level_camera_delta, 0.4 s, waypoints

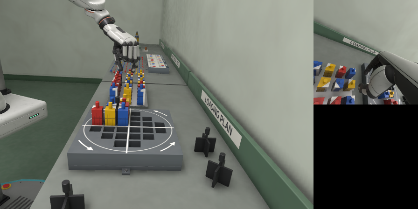R -120 231 992, 5 100 -2, 94 -6 -35, 22, tips 22 34 176, 22 95 178, 9 61 105, -14 57 93, -30 56 85. Camera 443, 3 37 93, 100 -7 0

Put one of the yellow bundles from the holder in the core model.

R502541514501500499499t499502501i499501500m500501500r500500501l501500500
